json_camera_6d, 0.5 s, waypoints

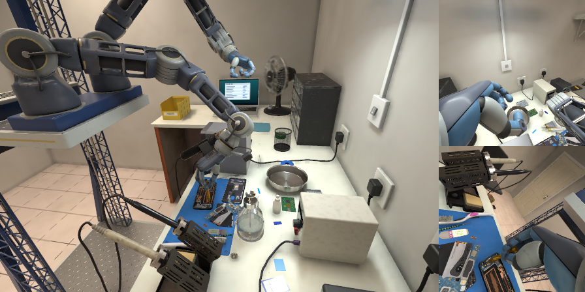R -36 125 680, -3 92 40, -95 10 -30, 0, tips 14 35 103, 20 46 105, 3 48 105, -9 32 49. L 79 -245 758, -10 95 -30, -98 -4 21, 14, tips 14 -21 91, 14 -58 92, 5 -36 62, -9 -34 55. Camera 516, -6 -89 -45
{"right": {"position": [-0.036, 0.125, 0.680], "rotation": [0.314, 0.386, -0.867, -0.949, 0.097, -0.301], "gripper": 0.000, "thumb": [0.014, 0.035, 0.103], "index": [0.020, 0.046, 0.105], "middle": [0.003, 0.048, 0.105], "ring": [-0.009, 0.032, 0.049]}, "left": {"position": [0.079, -0.245, 0.758], "rotation": [-0.189, -0.310, -0.932, -0.977, -0.035, 0.210], "gripper": 0.014, "thumb": [0.014, -0.021, 0.091], "index": [0.014, -0.058, 0.092], "middle": [0.005, -0.036, 0.062], "ring": [-0.009, -0.034, 0.055]}}

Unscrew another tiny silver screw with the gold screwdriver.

{"right": {"position": [-0.036, 0.126, 0.680], "rotation": [0.314, 0.386, -0.867, -0.949, 0.097, -0.301], "gripper": 0.000, "thumb": [0.013, 0.047, 0.098], "index": [0.018, 0.039, 0.102], "middle": [0.004, 0.038, 0.100], "ring": [-0.009, 0.032, 0.049]}, "left": {"position": [0.078, -0.245, 0.758], "rotation": [-0.192, -0.300, -0.934, -0.976, -0.038, 0.213], "gripper": 0.014, "thumb": [0.014, -0.021, 0.091], "index": [0.015, -0.058, 0.092], "middle": [0.005, -0.036, 0.062], "ring": [-0.009, -0.034, 0.054]}}
